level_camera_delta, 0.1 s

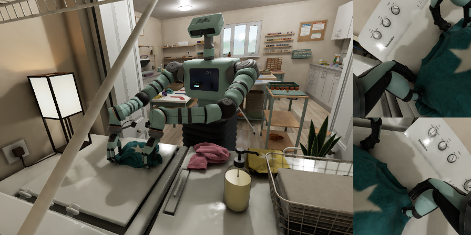R -300 438 684, 4 99 13, -28 14 -95, 31, tips 13 18 105, 17 60 106, 4 61 105. L -135 438 632, 7 99 12, 49 -13 86, 31, tips 13 -17 104, 18 -61 105, 3 -62 105. Base. Camera 470, -2 35 94, 100 6 0

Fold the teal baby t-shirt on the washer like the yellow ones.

R500502501500500500501t500500500i500500500m500500500 L501501500500500500501t500500500i500500500m500499500 B500500500
